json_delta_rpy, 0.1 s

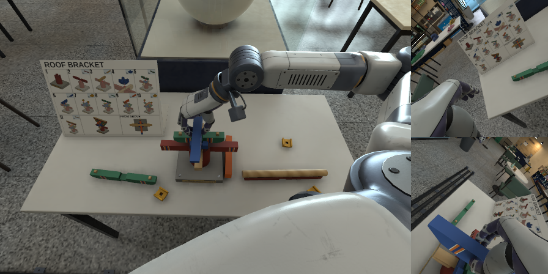R 427 -175 984, 0 0 -100, 50 86 0, 19, tips 15 30 124, 24 64 125, 6 64 125, -10 43 56, -22 42 51. L 429 350 1045, 0 0 -100, -94 34 0, 96, tips 15 12 123, 21 -106 124, 4 -106 125, -13 -107 122, -28 -104 102. Base. Camera 114 -35 1437, 51 -27 -82, -47 -88 0

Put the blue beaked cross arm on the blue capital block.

{"right": {"grip": 0.05, "thumb": {"thumb_x": -0.6, "thumb_y": 1.1, "thumb_z": 0.0}}}
